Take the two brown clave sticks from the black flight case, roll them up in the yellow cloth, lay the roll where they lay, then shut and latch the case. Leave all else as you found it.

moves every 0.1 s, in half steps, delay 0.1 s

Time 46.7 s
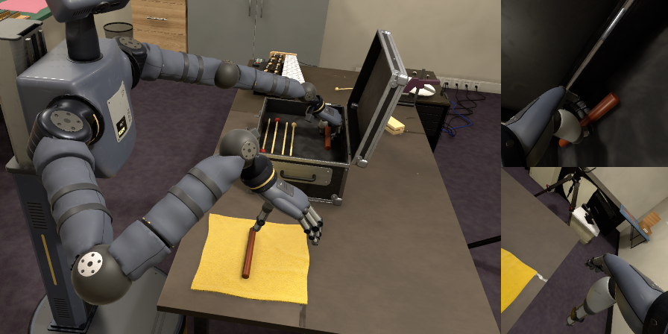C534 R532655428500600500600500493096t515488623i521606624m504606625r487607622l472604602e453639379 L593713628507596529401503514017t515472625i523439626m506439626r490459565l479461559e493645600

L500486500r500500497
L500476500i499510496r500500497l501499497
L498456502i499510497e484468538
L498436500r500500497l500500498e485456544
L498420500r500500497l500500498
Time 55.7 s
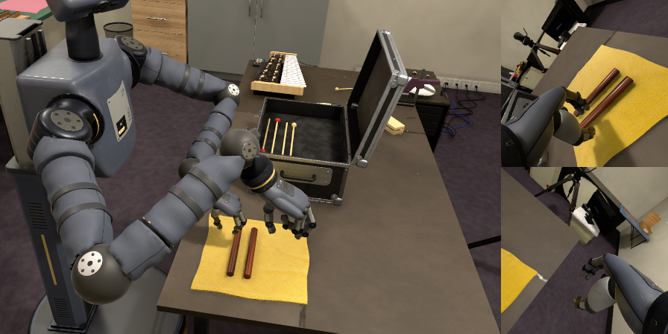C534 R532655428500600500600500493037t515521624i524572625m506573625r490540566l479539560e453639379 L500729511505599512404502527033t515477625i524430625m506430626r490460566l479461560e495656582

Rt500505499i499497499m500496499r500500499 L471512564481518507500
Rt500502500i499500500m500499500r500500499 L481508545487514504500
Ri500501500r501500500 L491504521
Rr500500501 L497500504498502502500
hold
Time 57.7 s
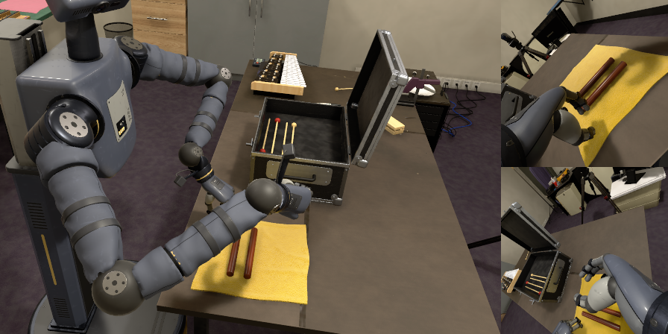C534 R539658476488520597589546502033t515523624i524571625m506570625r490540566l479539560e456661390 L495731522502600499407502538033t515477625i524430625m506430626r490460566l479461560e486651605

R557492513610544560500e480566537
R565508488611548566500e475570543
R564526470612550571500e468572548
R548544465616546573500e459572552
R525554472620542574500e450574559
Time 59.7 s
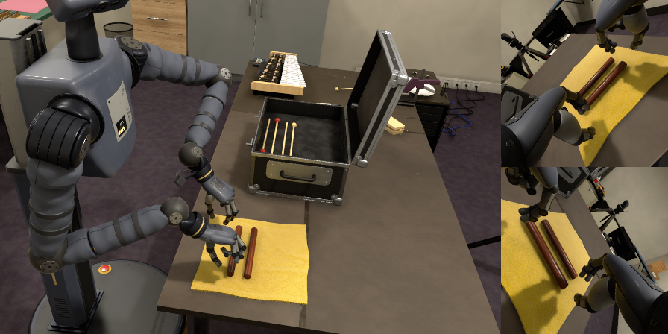C534 R498729477516598487596487526033t515523624i524571625m506570625r490540566l479539560e393701451 L495731522502600499407502538033t515477625i524430625m506430626r490460566l479461560e486651605

R452512519524520524500e478492523
R467506515518512517500e487494516
R480504509509506509500e492496511
R491502503503504505500e497500504
Re502500500
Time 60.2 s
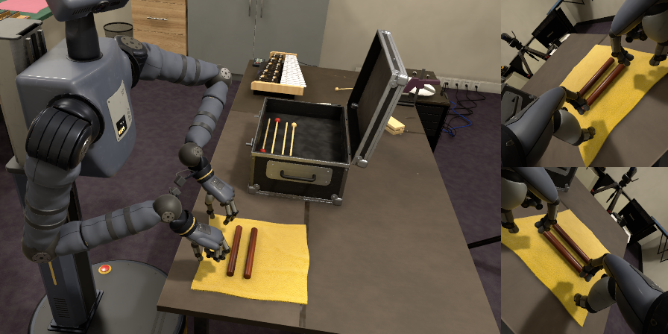C534 R489731480502600500599498513033t515523624i524571625m506570625r490540566l479539560e389700455 L495731522502600499407502538033t515477625i524430625m506430626r490460566l479461560e486651605

hold
hold
R498514502500498500500e501502480 L496514501500498500500
R495528503e501502458 L491528503
R494538501500498500500e502500450 L489538502
R494540501500498500500e504500452 L491540503500498500500
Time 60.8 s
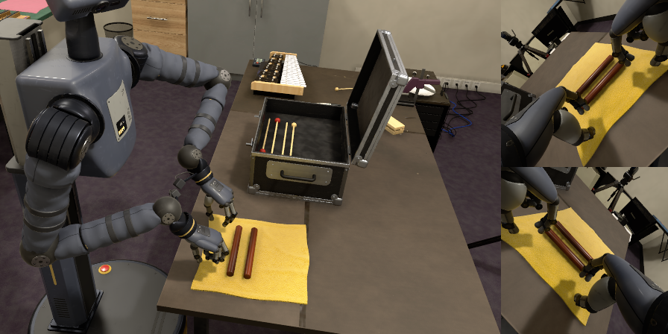C534 R489735481502600500599498514033t515523624i524571625m506570625r490540566l479539560e390700448 L493735523502600499407502537033t515477625i524430625m506430626r490460566l479461560e485654605

R496534501500498500500e504500462 L493534503
R498526500e504500474 L498526502
R500518500e505500479 L500520500
R500514500t500503500i500497500m500497500e507500479 L500514500t500496500i500503500m500503500
R502508500t500505499i500499500m500498499e509500481 L500506500t500494499i500502500m500503499
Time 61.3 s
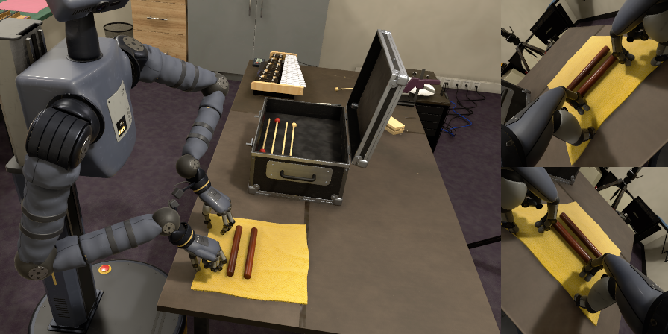C534 R488742481502600500599498515033t515523624i524571625m506570625r490540566l479539560e392700440 L493743523502600499407502536033t515477625i524430625m506430626r490460566l479461560e484658603

Rt501510498i500496499m500496498r500500497l500500498e511500482 L502504500t501489497i499504499m500505498r500500498l500500498
R504502499t501514497i499494499m500493498e513502482 L506504501t501484496i499507498m500508497r500500497
R506502499t501512497i499494499r500500497l501500497e513502482 L506502499r500500497l501500497
R504502499i499495499r500500497 L506502499m500504499r500500497
R504500499t500505499i500496499m500497500r500500497l501501497 L504500499i500503500m500502500r500500497l501500498
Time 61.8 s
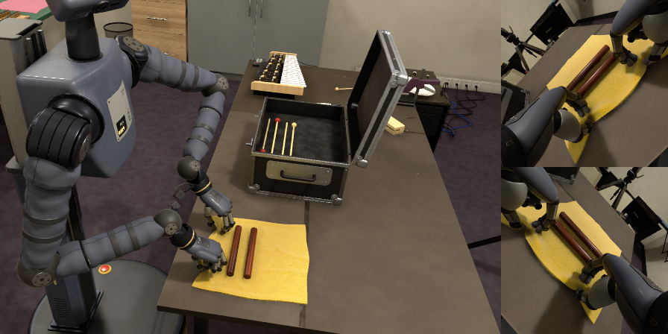C534 R489743481502600500599498515011t516538621i523564624m506563623r490540563l479539557e395700436 L494743523501600499407502536009t516461621i523437624m506438623r490460563l479461557e484658603

R506500499r500500497 L506500501t500497499i500503500m500502500r500500497l500500498
R506500499i500497500m500497500r500500497l500500498 L506500501i500503500m500503500r500500497l500500498
R506500499t500503499i500497500m500496499r500501497l500500498 L506500501t500497500i500503500m500503500r500499497l500500498
R506500499t500504499i500497500m500496499l500500498 L506500499m500503500l500499498
R506500499i500497499r500501498l500501498 L506500499t500497500i500503500m500503500r500499498l500499498
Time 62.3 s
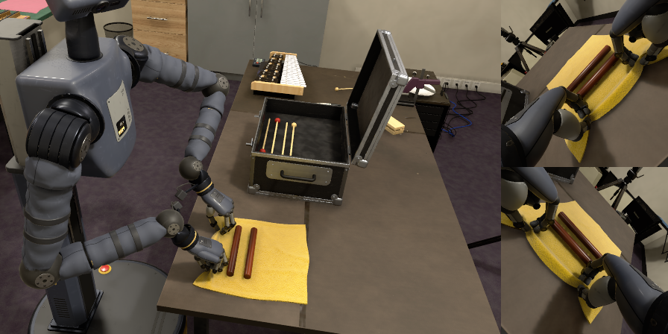C534 R491743481502600500599498515005t517541621i523560624m506560624r490540558l479540553e396700436 L495743523501600499407502536003t517458621i523440624m506441623r490460558l479460553e485658603

R506500499t499505499i499497499m500497499r500501498 L506502501t500496499i499504499m500503499
Rr500501499l500501499 L506502501t499495499m500503499r499499499l500499499
R504500499m500496499r500501499l500501499 L506502501i499504499m500503499l500499499
Ri500496500r500502499 Lm500503499r500499499
L502500500t500495498i500505499m500504499r500498499
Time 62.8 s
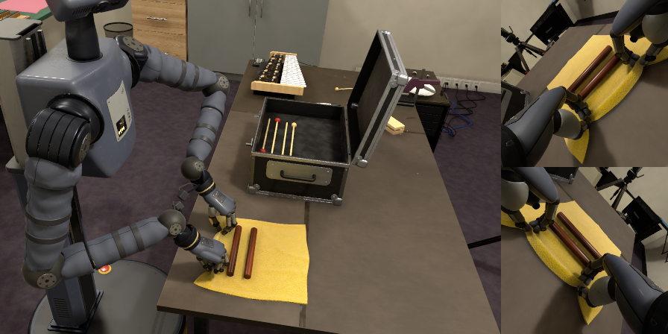C534 R492743480502600500599498515003t517541622i523560624m506559624r490542556l478541551e398701436 L496743523502600499407502536001t517458622i523441625m506443624r490459557l478459551e485657603

R502492498t499506498i500495499m500496498 L504492501t500494498e507490497
R506482499m500495498 L506482499
R508476499 L509476497i499505499
R510474500 L508474499t499493498m499504499
R512472498t499507498 L512472500i499506498
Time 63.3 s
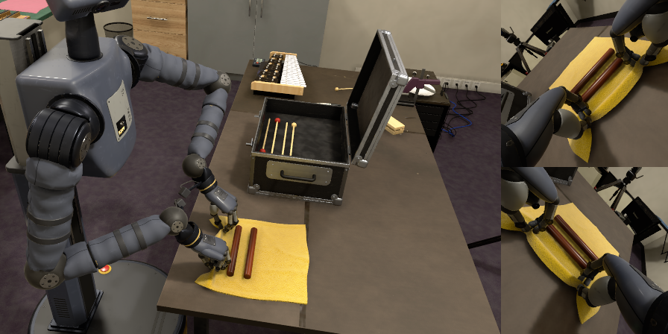C534 R493739480502600500599498515003t517541622i524559625m506558624r490543556l478542551e400701436 L498739522502600499407502536001t517458622i523441625m506443624r490457556l478459551e486654603

R514472498i499495499 L514472498t500492497m500505498
R510482500 L511482498m500505498
Li499506498
Rt499508497m499495498
hold
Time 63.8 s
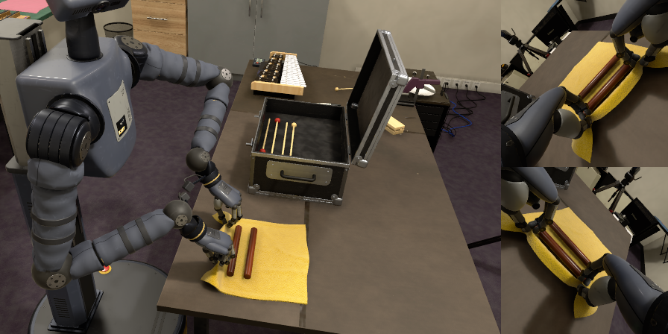C534 R496734480502600500599498515003t517541622i523559625m506558624r490543556l478542551e402702437 L500735522502600499407502536000t517458622i523442625m506444624r490457556l478459551e487652604

hold
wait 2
R502500498 L502498500
R514494498 L514494498
R529488497e539502484 L529488497e511482494
R541486494e557502471 L541484494e515476492
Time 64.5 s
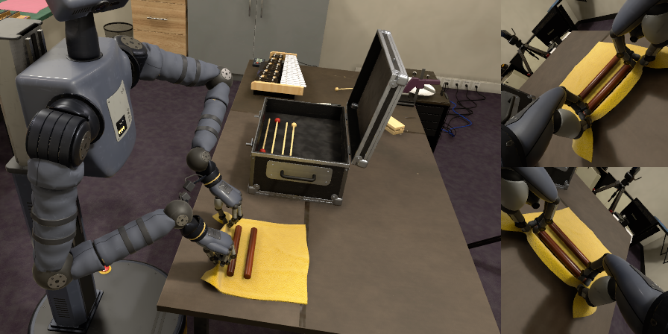C534 R498733480502600500599498515003t517541622i523559625m506558624r490543556l478542551e406702435 L502734522501600499407502536000t517458622i523442625m506444624r490457556l478459551e488650604

R550486492e560500481 L550484494e513476492
R552490494 L552490494e511482492
R550496494i499494498 L549496496e512484490
R548502493 L547502495
R543506495 L545506495
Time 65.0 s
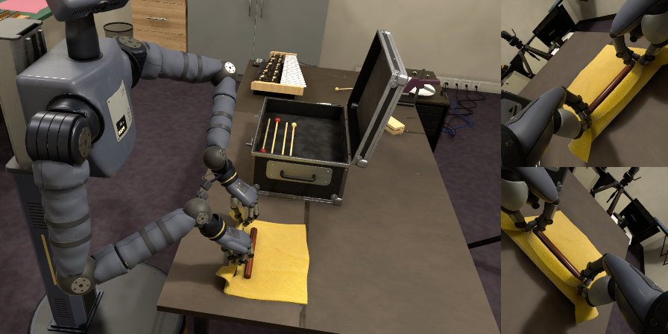C534 R510731478501600500599499515003t517541622i523559625m506558624r490543556l478542551e418702434 L514731521501600499407501536000t517458622i523442625m506444624r490457556l478459551e491645602

R539510496 L539510496
R533512497m500495498 L531512495
R525512498e521496495 L525512498
R519510497i499495498e518494487 L518510499
R511506498t499502499i500498499m500499499r500499502l500499501 L511506498t499498499i500502499m500500499r500501502l500500501
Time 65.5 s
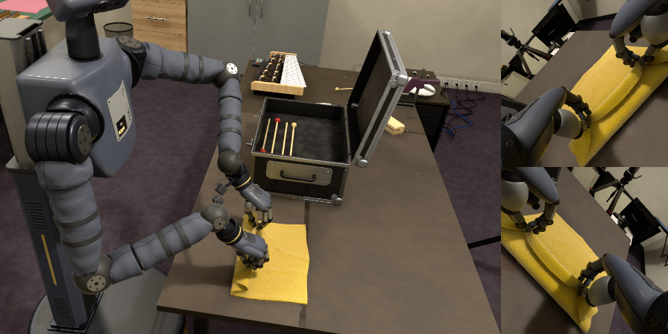C534 R520734477501600500599499515003t517541622i523559625m506558624r490543556l478542551e427701434 L525734520501600499407501536000t517458622i523442625m506444624r490457556l478459551e493646598

R504502499t498492501i500505500m500505500r500498506l501498506 L506502499t498508501i500495500m500493500r500501504l500501503
R504500499t498486502i500509500m501510501l501498505 L504500501t498515502i500491500m500488501r500503507l501502507
R506498499t498485502i500509501m501510501r500499507 L506500499t499516502i500491500r500502507
R510498500t499491501l500500502 L511500498t500510501r500501505
R512500500m500502500r500499503 L512498498t500504500l500500502
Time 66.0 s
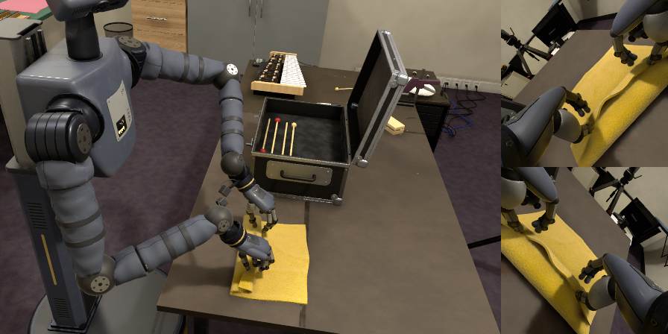C534 R522735477502600500599498515026t515527624i523568626m507568625r490541564l479539556e429701433 L527735519501600499407502536025t515473624i523433625m506433625r490460564l479461558e493646598

R518500499r500500502l500500502 L518498499r500500502
R523500498 L523500498r500500501
R525498496l500500502 L523500498
R523498496 L523498498e510488487
R523494498e523494494 L523494496e510488487
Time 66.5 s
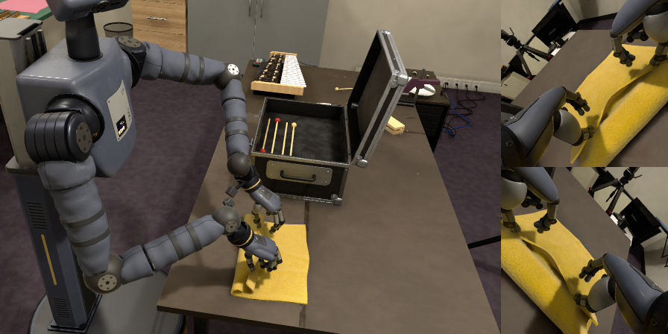C534 R527735477501600500599498515029t515525624i523569626m507569625r490540566l478539559e433700434 L532735519501600499407502536028t515475624i523432625m506432625r490460566l479461559e494645596

R519488497e524490488 L521486497
R509466497l501500500e518492489 L508466499
R494448501 L496448501
R489446502 L489446502
R492456501 L491456503
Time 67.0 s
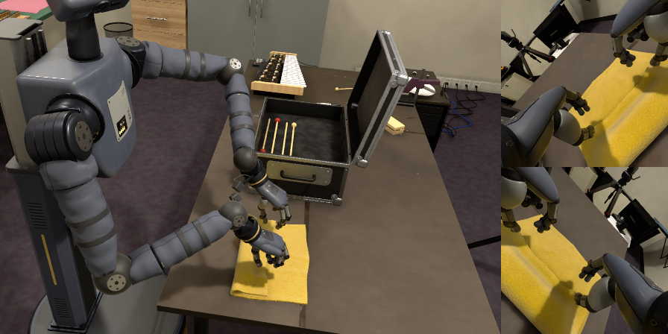C534 R530726476502600500599498515029t515525624i523569626m507569625r490541566l479539559e438698432 L535726518502600499407502536028t515475624i523432625m506432625r490460566l479461559e496638597

R496476499 L496476499
R500492500
hold
L500500500
Li500499501
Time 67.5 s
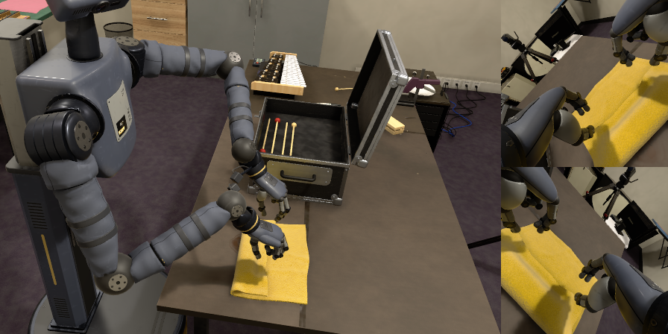C534 R529722476502600500599498515029t515525624i523569626m507569625r490541566l479539559e439698432 L534722518501600499407502536028t515475624i523432625m506432625r490460566l479461559e496636598

Lt515496501i501488502m500495502r500500501
Lt539475492i503462497m500479505r499500517l500501506
Lt549456477i503440482m500450499r496473548l496492530
Lt534443461i502445474m498427478r493421545l487458544
Lt501443456i500470480m498442473r494403513l480424521
Lt486463471i499489490r496427482l483432496
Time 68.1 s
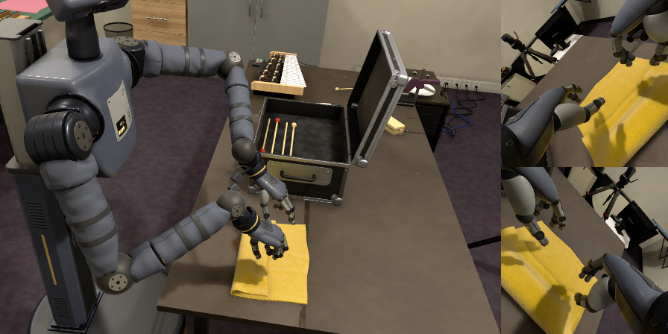C534 R529722476502600500599498515029t515525624i523569626m507569625r490541566l479539559e439698432 L534722518501600499407502536043t571423594i527366606m505364618r484407621l468437603e496636598

Lt489484489i500493493m500490490l495464485
Lt494496499r500490490l501489492
Rt501501500 Lt498499501l502494495
Rt515505500i501512501m500504502r500499501 Lt498499500l501495495
Rt540525492i503538496m500523504r499500516l500499506
